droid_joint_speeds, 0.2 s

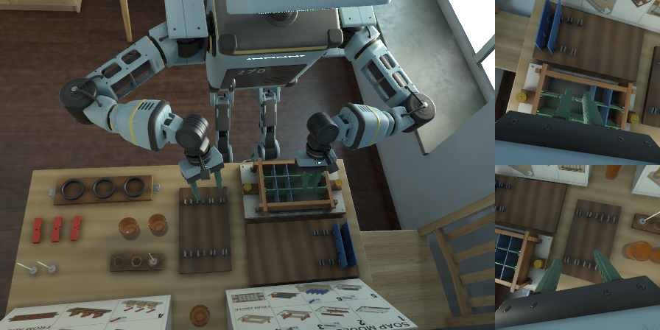R joints 97 63 -72 131 -112 80 47, 462 -235 961, 40 15 -91, 35 -94 0, 60. L joints 102 30 -84 120 -124 93 82, 475 81 930, 41 -3 -91, -9 -100 0, 20. Torso joints 426. Base. Camera 861 -299 1914, -43 18 -88, 18 98 11

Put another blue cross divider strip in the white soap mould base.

[0.00, -0.01, 0.00, 0.00, -0.01, 0.00, 0.00, 0.45, 0.02, 0.21, 0.03, -0.54, 0.06, -0.40, -0.64, 0.81, 0.002, 0.000, 0.000, 0.00]
